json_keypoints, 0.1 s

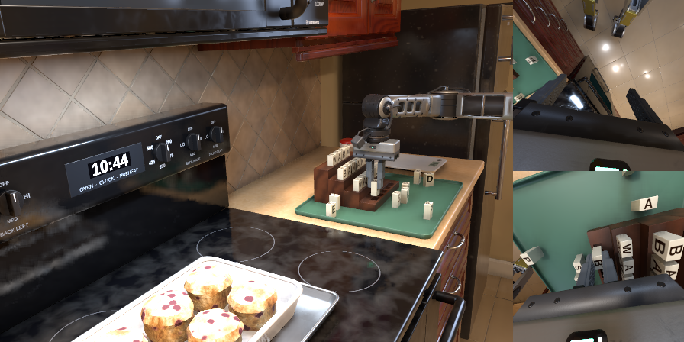R 433 -407 71, 0 0 -100, 66 -75 0, 15. L 280 -12 276, 0 0 -100, 0 100 0, 110. Camera 1006 612 470, -22 -93 -29, -97 25 -6
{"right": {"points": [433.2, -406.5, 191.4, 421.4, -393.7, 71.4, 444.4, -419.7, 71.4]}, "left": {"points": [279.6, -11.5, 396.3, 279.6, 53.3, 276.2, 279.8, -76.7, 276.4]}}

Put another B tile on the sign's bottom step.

{"right": {"points": [432.5, -407.7, 185.4, 425.8, -400.4, 65.4, 438.9, -415.4, 65.4]}, "left": {"points": [279.7, -11.2, 396.2, 279.5, 53.6, 276.1, 279.9, -76.4, 276.4]}}
